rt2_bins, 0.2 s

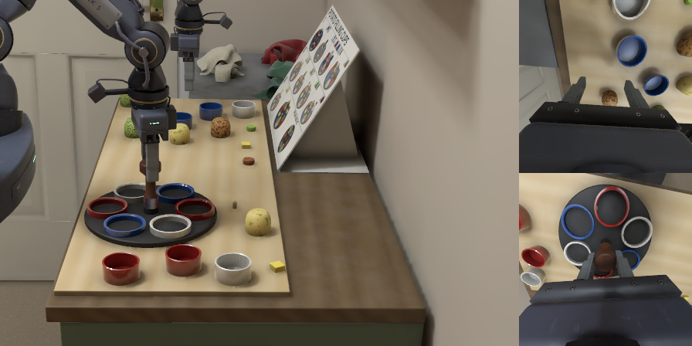R 427 -158 104, 0 0 -100, -23 97 0, 36. L 480 437 85, 0 0 -100, -1 -100 0, 72. Base. Camera 532 -1518 682, 6 92 -39, 100 -5 3

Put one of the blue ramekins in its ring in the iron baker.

0 128 128 128 128 128 128 138 128 128 128 128 128 128 88 128 128 128
